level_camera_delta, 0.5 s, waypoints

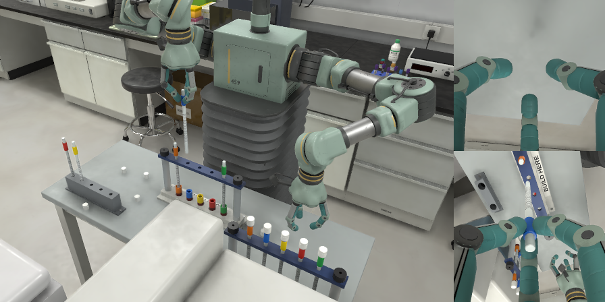R -109 448 896, 1 100 1, 99 -1 15, 8, tips 0 -12 146, 11 6 146, -10 6 146. L 211 732 727, 0 100 0, -13 0 99, 38, tips 0 27 146, 23 -14 147, -24 -13 146. Base. Camera 831, 1 57 82, 100 -1 0

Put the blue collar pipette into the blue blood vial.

R504534500501500501492t500508496i490495494m510494494 L500500500500500500501t500500500i500499500m500500500 B500500500
